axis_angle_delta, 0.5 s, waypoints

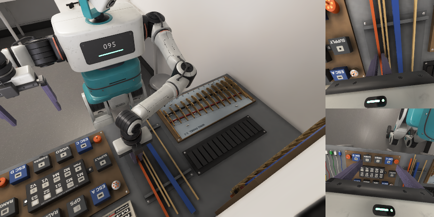R 270 -316 1052, 0 0 -100, 0 100 0, 128. L 476 -57 833, -1 0 -100, -4 100 0, 13. Base. Camera 799 -117 1535, -56 30 -77, 47 88 1

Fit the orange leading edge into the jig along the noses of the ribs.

right position: 0.1 0.0 0.0
left position: -0.1 0.0 0.0; rotation: -0.13 -0.04 0.99 0.4; gripper: 0.0
base: 0.0 0.0 0.0
